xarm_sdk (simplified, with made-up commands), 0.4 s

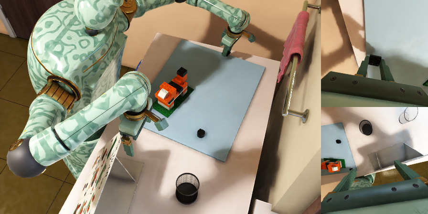R 442 -266 1052, 0 0 -100, 0 -100 0, 110. L 539 463 738, -12 3 -99, -27 -96 0, 31. Base. Camera 701 -678 1868, -24 53 -82, 92 38 -2
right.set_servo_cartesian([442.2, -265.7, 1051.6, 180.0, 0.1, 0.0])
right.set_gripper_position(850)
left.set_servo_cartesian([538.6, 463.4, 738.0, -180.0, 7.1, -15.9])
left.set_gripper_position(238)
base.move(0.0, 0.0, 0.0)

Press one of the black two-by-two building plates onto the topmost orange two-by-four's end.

right.set_servo_cartesian([442.1, -265.9, 1051.5, 180.0, 0.1, 0.0])
left.set_servo_cartesian([512.5, 391.5, 800.6, -180.0, 7.2, -15.9])
left.set_gripper_position(0)
base.move(0.1, 0.0, 0.0)
